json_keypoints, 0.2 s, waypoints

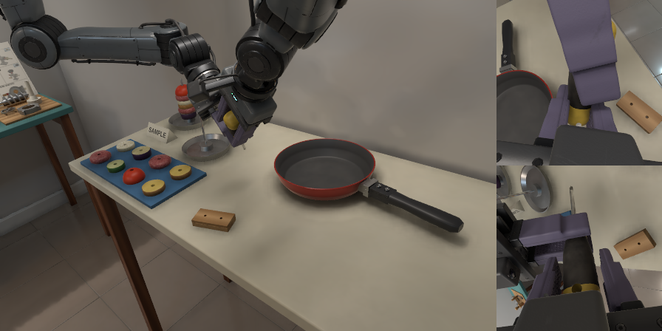R 280 -128 196, 0 64 -77, 0 -77 -64, 46. L 304 -110 165, 1 -77 -64, -90 27 -33, 24. Base. Camera -15 -672 475, 43 74 -51, 82 -56 -12
{"right": {"points": [280.0, -205.0, 288.0, 280.3, -103.0, 216.9, 280.6, -153.6, 174.7]}, "left": {"points": [303.3, -18.1, 241.7, 284.0, -104.1, 157.4, 323.8, -116.1, 172.1]}, "base": [0.0, 0.0, 0.000]}

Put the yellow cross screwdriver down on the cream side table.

{"right": {"points": [279.8, -205.2, 288.1, 279.9, -103.0, 217.0, 280.2, -153.6, 174.8]}, "left": {"points": [316.4, -21.8, 247.0, 309.2, -109.2, 164.5, 324.1, -118.0, 175.0]}, "base": [-0.2, 0.2, 0.000]}
